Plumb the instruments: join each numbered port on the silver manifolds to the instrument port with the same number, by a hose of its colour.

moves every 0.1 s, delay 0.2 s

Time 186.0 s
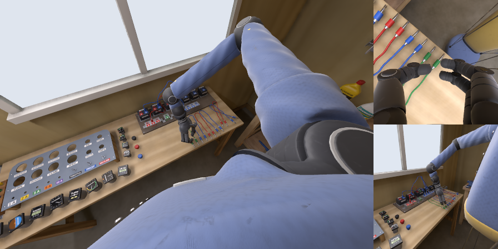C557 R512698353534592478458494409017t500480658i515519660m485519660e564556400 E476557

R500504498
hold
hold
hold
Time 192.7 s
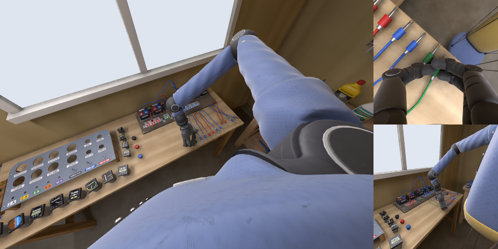C557 R513711352532593481458495409000t500487658i515500657m485514660e564565399 E476557

hold
R500497499
R500487499501502501500
R499473499503505503500t500507497i500499500m500491497
R496458503506509505500t500505497m500493497
R490451508509513507500e535466498
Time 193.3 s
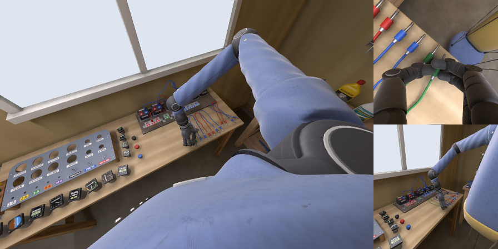C557 R513708352530593481457496410000t500488658i515500657m485514660e566563399 E476557

R481460518512516509500i500499500e531472497
R471474527514519510500t500506496m500492496e521483497
R467483532516520510500t500507496i500498499m500491496e511491498
R465484534517521509500t500508495i500497498e500492500
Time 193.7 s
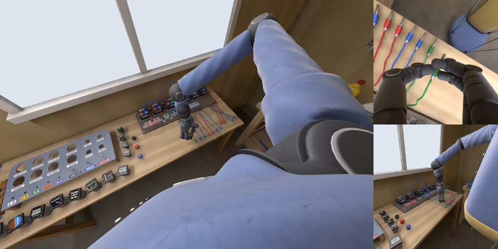C557 R508692357518598489443501418000t500487658i515500658m485514661e577552398 E476557

R466485534518521507500e487493503
R465485533519521506500t500509495m500490496e474494505
R465484533519521504500e461493505
R465485533520521503500e449494505
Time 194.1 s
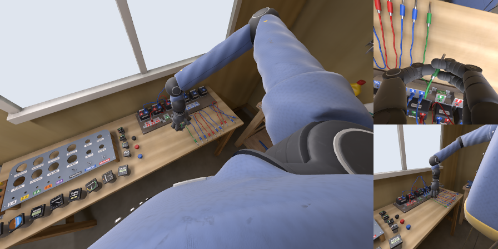C557 R492685374505599512418511444000t500488658i515500657m485514661e576548398 E476557

R465485533520521501500e435492504
R466486532520521499500
R469486530518519498500
R473489526515516497500e431494493
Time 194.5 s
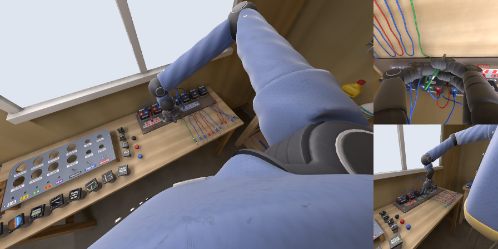C557 R478679389509593536405518476000t500488659i515500657m485514661e555544400 E476557

R476494524514515496500e426485488
R476509526512513496500e425486484
R477523527510510497500e437502484
R484528521506505498500e458511488
